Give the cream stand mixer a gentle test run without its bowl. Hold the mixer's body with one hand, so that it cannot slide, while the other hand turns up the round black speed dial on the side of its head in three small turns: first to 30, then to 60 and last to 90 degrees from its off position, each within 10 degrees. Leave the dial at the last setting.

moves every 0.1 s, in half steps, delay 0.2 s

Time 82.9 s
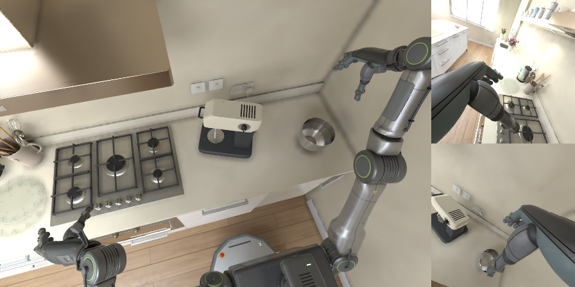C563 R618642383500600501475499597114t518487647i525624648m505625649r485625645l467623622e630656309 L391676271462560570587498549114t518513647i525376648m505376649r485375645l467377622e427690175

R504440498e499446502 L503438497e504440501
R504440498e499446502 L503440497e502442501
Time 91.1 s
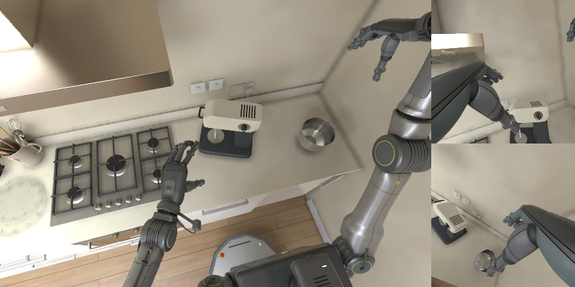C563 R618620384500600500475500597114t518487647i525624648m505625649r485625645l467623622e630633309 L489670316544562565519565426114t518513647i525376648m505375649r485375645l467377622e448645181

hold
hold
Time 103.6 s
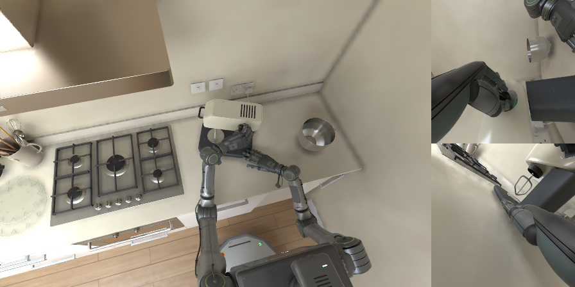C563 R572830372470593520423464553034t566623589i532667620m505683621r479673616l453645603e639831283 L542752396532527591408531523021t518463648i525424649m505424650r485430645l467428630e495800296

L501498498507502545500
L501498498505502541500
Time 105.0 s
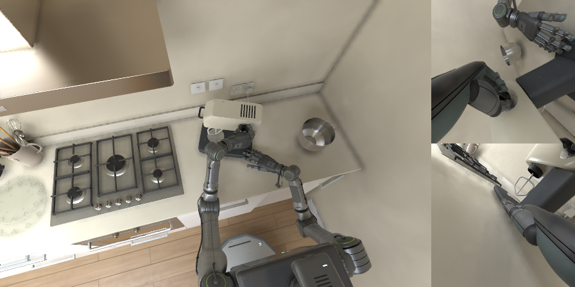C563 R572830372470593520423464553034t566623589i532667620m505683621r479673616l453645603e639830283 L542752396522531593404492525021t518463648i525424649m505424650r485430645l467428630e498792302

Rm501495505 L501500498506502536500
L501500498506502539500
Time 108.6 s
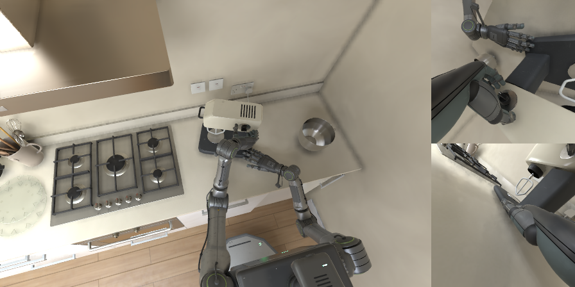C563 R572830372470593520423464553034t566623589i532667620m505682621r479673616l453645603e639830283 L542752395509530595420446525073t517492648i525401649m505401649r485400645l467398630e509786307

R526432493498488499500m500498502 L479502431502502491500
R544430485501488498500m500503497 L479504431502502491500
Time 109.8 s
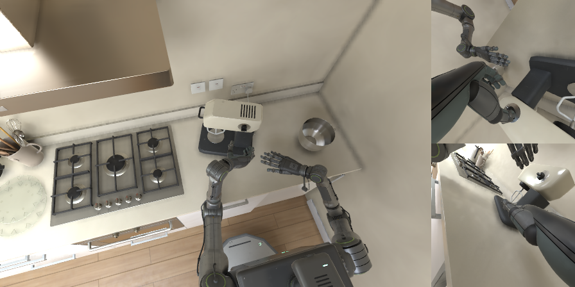C563 R597808359470594517418465546032t566623589i532667620m505680625r479673616l452645603e680816289 L536754371515528595416453527071t517489648i525401649m505401649r485400645l467398630e502798298

hold
Rl499502497
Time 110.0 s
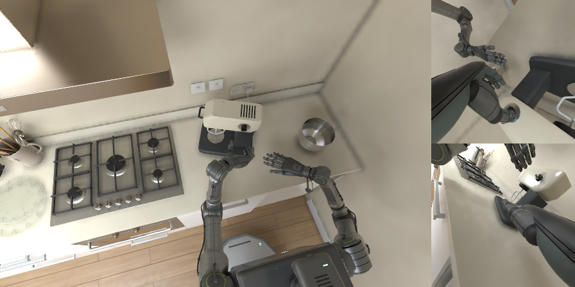C563 R600807357470594517418465545032t566623589i532667620m505680625r479673616l453645604e685814288 L536754371515528595416453527071t517489648i525401649m505401649r485400645l467398630e502798298

hold
hold
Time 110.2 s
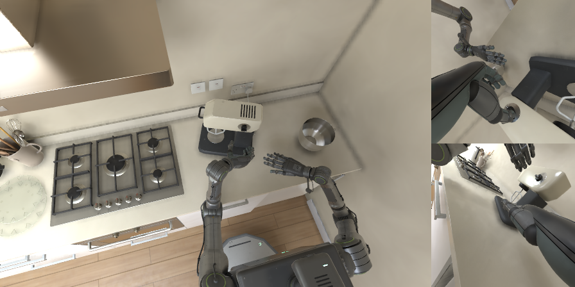C563 R600806357470594517418465546032t566623589i532667620m505680625r479673616l453644604e685814288 L536754371515528595416453527071t517489648i525401649m505401649r485400645l467398630e502798298

hold
Rl500503497
hold
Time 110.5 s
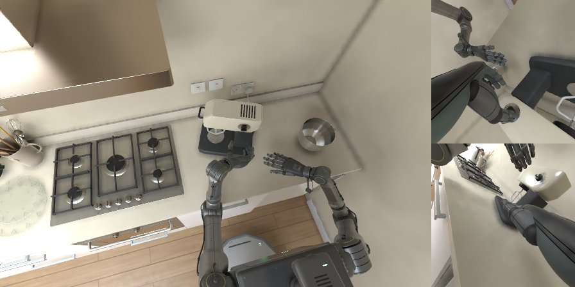C563 R600807357470594517418465546032t566623589i532667620m505680625r479673616l453644605e685814288 L536754371515528595416453527071t517489648i525401649m505401649r485400645l467398630e502798298

hold
Rl500502497
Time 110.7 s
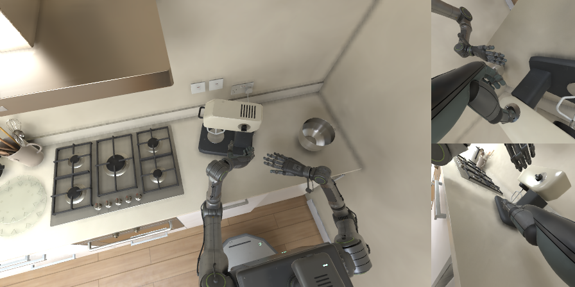C563 R600807357470594517418466546032t566623589i532667620m505680625r479673616l453645603e685814288 L536754371515528595416453527071t517489648i525401649m505401649r485400645l467398630e502798298

Rl500501498
Rl500500499
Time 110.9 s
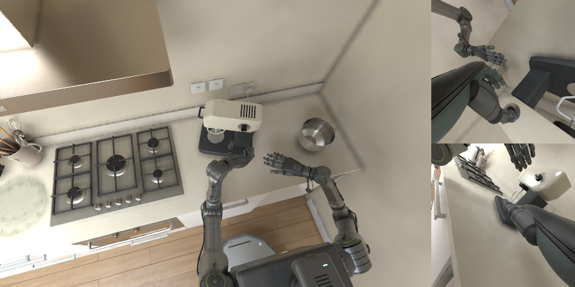C563 R600807357470594517418466546032t566623589i532667620m505680625r479673616l453646602e685814288 L536754371515528595416453527071t517489648i525401649m505401649r485400645l467398630e502798298

Rl500499501
hold
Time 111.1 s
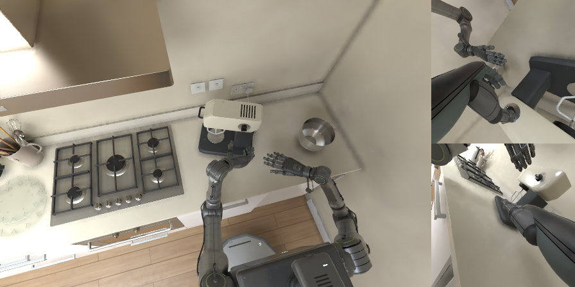C563 R600807357470594517418466546032t566623589i532667620m505680625r479673616l453647600e685814288 L536754371515528595416453527071t517489648i525401649m505401649r485400645l467398630e502798298

hold
hold
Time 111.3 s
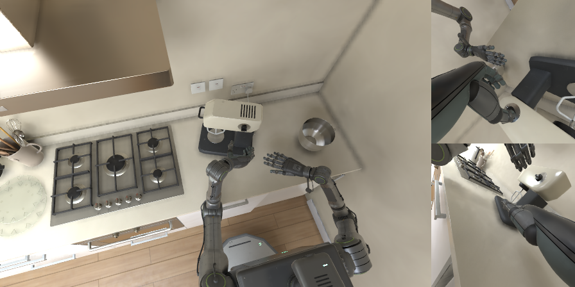C563 R600807357470594517418466546032t566623589i532667620m505680625r479673616l453647601e685814288 L536754371515528595416453527071t517489648i525401649m505401649r485400645l467398630e502798298

hold
hold
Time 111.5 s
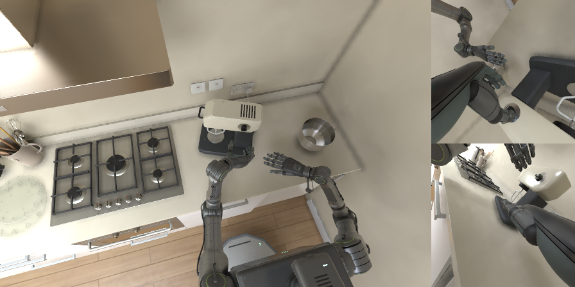C563 R600807357470594517418466546032t566623589i532667620m505680625r479673616l453646601e685814288 L536754371515528595416453527071t517489648i525401649m505401649r485400645l467398630e502798298

done
